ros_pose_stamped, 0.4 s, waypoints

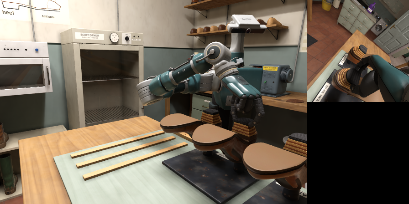R 515 -132 1018, 1 1 -100, 81 59 1, 40, tips 15 19 124, 24 73 125, 6 74 125, -10 43 56, -22 42 51. Base. Camera 1098 -396 1208, -97 -3 -23, -3 100 1
pose: {position: {x: 0.5154, y: -0.1316, z: 1.0178}, orientation: {x: 0.454, y: 0.891, z: 0.007, w: 0.002}}
gripper: {position: 0.0400}
thumb: {thumb_x: 0.0148, thumb_y: 0.0185, thumb_z: 0.1243}
index: {index_x: 0.0241, index_y: 0.0732, index_z: 0.1252}
middle: {middle_x: 0.0062, middle_y: 0.0737, middle_z: 0.1250}
ring: {ring_x: -0.0097, ring_y: 0.0432, ring_z: 0.0562}
little: {little_x: -0.0216, little_y: 0.0417, little_z: 0.0512}
base: {forward: 0.0000, left: 0.0000, turn_left: 0.000}

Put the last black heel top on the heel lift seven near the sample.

pose: {position: {x: 0.5155, y: -0.1316, z: 1.0178}, orientation: {x: 0.454, y: 0.891, z: 0.007, w: 0.002}}
gripper: {position: 0.0395}
thumb: {thumb_x: 0.0149, thumb_y: 0.0177, thumb_z: 0.1242}
index: {index_x: 0.0242, index_y: 0.0734, index_z: 0.1253}
middle: {middle_x: 0.0063, middle_y: 0.0738, middle_z: 0.1252}
ring: {ring_x: -0.0098, ring_y: 0.0426, ring_z: 0.0567}
little: {little_x: -0.0215, little_y: 0.0415, little_z: 0.0517}
base: {forward: -0.0001, left: 0.0000, turn_left: 0.000}
